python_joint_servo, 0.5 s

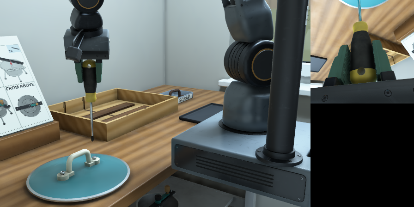R joints -51 11 109 -19 62 -72, 357 275 245, 21 -20 -96, 75 67 2, 32. Torso joints 519. Base. Camera -207 797 368, 56 -79 -25, -81 -58 -1
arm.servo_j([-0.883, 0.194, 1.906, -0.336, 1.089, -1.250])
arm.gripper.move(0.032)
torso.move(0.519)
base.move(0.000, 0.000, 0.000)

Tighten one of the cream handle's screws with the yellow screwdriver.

arm.servo_j([-0.860, 0.099, 2.087, -0.336, 0.788, -2.004])
arm.gripper.move(0.022)
